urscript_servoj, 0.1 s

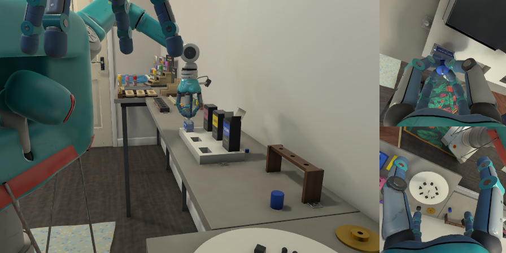R joints 104 56 -55 121 123 -102 5, 294 -141 324, 0 0 -100, 0 100 0, 126, tips 0 -73 123, 72 0 123, 0 72 123, -72 0 123. L joints 42 119 -73 102 -66 58 -10, 264 634 91, 0 -1 -100, 100 2 0, 15, tips 0 14 123, 14 0 122, 0 -15 123, -15 0 123. Torso joints 468. Base. Camera 424 -423 321, -14 96 -25, 99 15 1
servoj([1.8177, 0.9757, -0.9644, 2.1129, 2.1525, -1.7759, 0.0808]) # right
rq_move(0) # right
set_thumb([0.000, -0.073, 0.123]) # right
set_index([0.072, 0.000, 0.123]) # right
set_middle([0.000, 0.072, 0.123]) # right
set_ring([-0.072, 0.000, 0.123]) # right
servoj([0.7253, 2.0842, -1.2773, 1.7860, -1.1449, 1.0161, -0.1664]) # left
rq_move(224) # left
set_thumb([0.000, 0.014, 0.123]) # left
set_index([0.014, 0.000, 0.122]) # left
set_middle([0.000, -0.015, 0.123]) # left
set_ring([-0.015, 0.000, 0.123]) # left
set_torso([0.468])
set_base([0.000, 0.000, 0.0000])

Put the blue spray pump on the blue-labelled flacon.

servoj([0.7305, 2.0845, -1.2870, 1.7925, -1.1542, 1.0088, -0.6306]) # left
rq_move(254) # left
set_thumb([0.000, -0.004, 0.113]) # left
set_index([-0.008, -0.005, 0.109]) # left
set_middle([-0.002, 0.011, 0.107]) # left
set_ring([0.005, -0.005, 0.111]) # left
set_base([0.000, 0.000, 0.0002])
